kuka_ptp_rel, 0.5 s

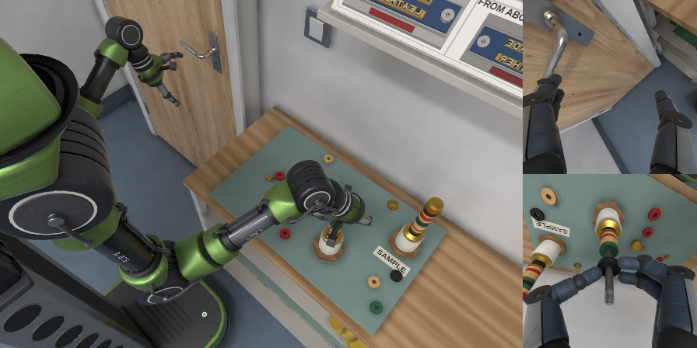R joints 26 -2 122 -13 -78 -137, 483 -406 997, 28 13 -95, -43 90 -1, 19, tips 0 -19 128, 12 18 130, -12 18 131. L joints 9 0 121 18 -116 28, 529 258 998, 64 10 -76, -61 -53 -59, 126, tips 0 75 145, 12 -74 147, -12 -74 147. Torso joints 702. Base. Camera 80 -552 1775, 39 39 -83, 68 -73 -2

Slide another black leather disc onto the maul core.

R: PTP_REL {A1 3.47, A2 -2.45, A3 -2.15, A4 6.80, A5 6.73, A6 -0.17}
R: GRIP(4.7)
R: SET_thumb({thumb_x 0.0, thumb_y -6.8, thumb_z 4.1})
R: SET_index({index_x 0.0, index_y 6.4, index_z 3.3})
R: SET_middle({middle_x 0.0, middle_y 6.1, middle_z 3.2})
L: PTP_REL {A1 -0.07, A2 0.11, A3 -0.13, A4 -0.03, A5 0.00, A6 0.06}
